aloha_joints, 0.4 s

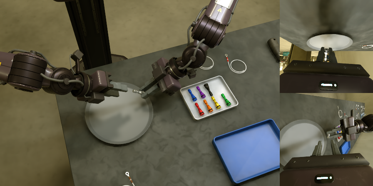R joints 57 45 -65 108 -59 7 154, 446 5 124, -1 74 -67, 18 67 72, 30. L joints 87 58 -112 107 -31 23 47, 448 88 69, 0 -73 -68, 100 -7 7, 15. Torso joints 724. Base. Camera 837 -70 824, -45 17 -88, 32 95 1
[1.510, 1.017, -1.949, 1.873, -0.544, 0.395, 0.813, 0.13, 1.001, 0.789, -1.129, 1.882, -1.023, 0.119, 2.686, 0.27, 0.724, 0.000, 0.000, 0.000]

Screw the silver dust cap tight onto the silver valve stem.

[1.788, 0.983, -2.119, 1.814, -0.856, 0.364, 0.144, 0.00, 1.061, 0.963, -1.062, 1.950, -1.091, 0.280, 2.696, 0.28, 0.723, 0.000, 0.000, 0.000]
